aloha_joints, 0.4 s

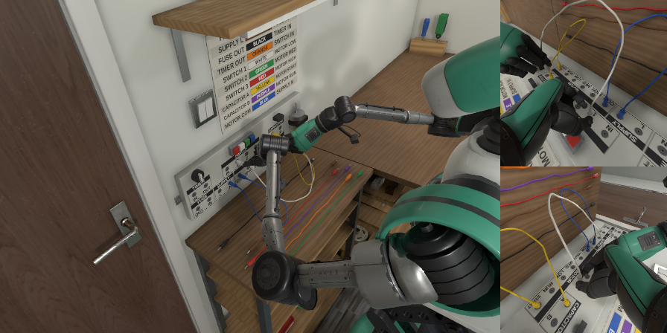R joints 45 46 -44 114 48 -57 -66, 568 -127 187, 83 -16 -54, -2 95 -30, 0, tips 13 36 125, 16 58 127, 7 44 67, -10 42 59, -22 41 54. L joints 56 23 -51 96 37 -67 -68, 613 27 186, 81 21 -54, 5 91 42, 8, tips 15 -31 124, 15 -64 126, 7 -44 65, -10 -42 58, -22 -40 53. Torso joints 282. Base. Camera 26 596 831, 56 -54 -63, -74 -66 -9
[0.985, 0.401, -0.893, 1.674, 0.650, -1.176, -1.185, 0.08, 0.015, -0.031, 0.124, 0.015, -0.064, 0.126, 0.007, -0.044, 0.065, -0.010, -0.042, 0.058, -0.022, -0.040, 0.053, 0.792, 0.805, -0.765, 1.988, 0.830, -0.990, -1.159, 0.00, 0.013, 0.036, 0.125, 0.016, 0.058, 0.127, 0.007, 0.044, 0.067, -0.010, 0.042, 0.059, -0.022, 0.041, 0.054, 0.282, 0.000, 0.000, 0.000]

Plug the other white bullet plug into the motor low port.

[0.855, 0.516, -0.858, 1.982, 0.416, -1.325, -0.835, 0.08, 0.015, -0.031, 0.124, 0.016, -0.064, 0.125, 0.007, -0.042, 0.072, -0.010, -0.040, 0.066, -0.021, -0.039, 0.058, 0.764, 0.714, -0.835, 1.808, 0.762, -0.857, -1.232, 0.00, 0.015, 0.047, 0.121, 0.018, 0.048, 0.124, 0.007, 0.045, 0.066, -0.010, 0.043, 0.058, -0.021, 0.041, 0.053, 0.282, 0.000, 0.000, 0.000]
